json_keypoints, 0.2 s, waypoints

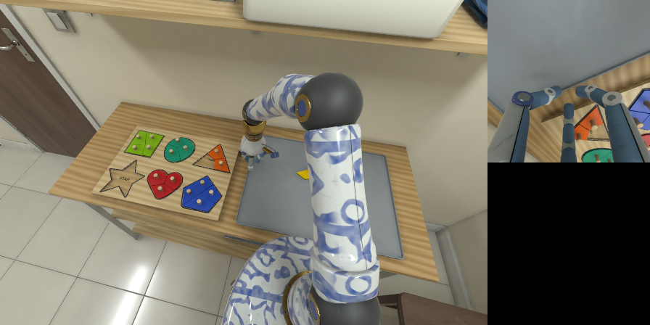R 497 229 831, -1 0 -100, -54 84 0, 26, tips 0 -21 147, 18 10 146, -18 10 147. Base. Camera 11 165 1527, 56 11 -82, 20 -98 0
{"arm": {"points": [497.4, 228.6, 950.9, 509.1, 209.2, 830.8, 484.4, 248.2, 831.0], "thumb": [0.0, -21.3, 146.5], "index": [18.1, 10.4, 146.1], "middle": [-18.5, 10.4, 146.6]}, "base": [0.0, 0.0, 0.000]}

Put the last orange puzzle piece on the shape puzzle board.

{"arm": {"points": [500.0, 167.5, 952.0, 510.3, 147.3, 831.9, 487.5, 187.7, 832.1], "thumb": [0.0, -21.2, 146.6], "index": [17.7, 10.1, 146.5], "middle": [-17.9, 10.6, 146.6]}}
